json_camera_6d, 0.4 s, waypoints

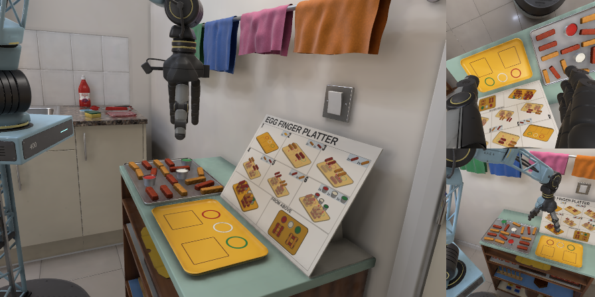R -106 -66 815, -5 96 27, -6 -27 96, 152, tips 0 -92 176, 30 90 178, 0 90 178, -30 90 178. Camera 1277, 5 -96 -27
{"arm": {"position": [-0.106, -0.066, 0.815], "rotation": [-0.997, -0.033, -0.075, -0.064, -0.271, 0.960], "gripper": 0.152, "thumb": [0.000, -0.092, 0.176], "index": [0.030, 0.090, 0.178], "middle": [0.000, 0.090, 0.178], "ring": [-0.030, 0.090, 0.178]}}

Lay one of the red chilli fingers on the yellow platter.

{"arm": {"position": [-0.162, -0.153, 0.890], "rotation": [-0.957, 0.034, -0.289, -0.287, -0.269, 0.919], "gripper": 0.152, "thumb": [0.000, -0.092, 0.176], "index": [0.030, 0.090, 0.178], "middle": [0.000, 0.090, 0.178], "ring": [-0.030, 0.090, 0.178]}}
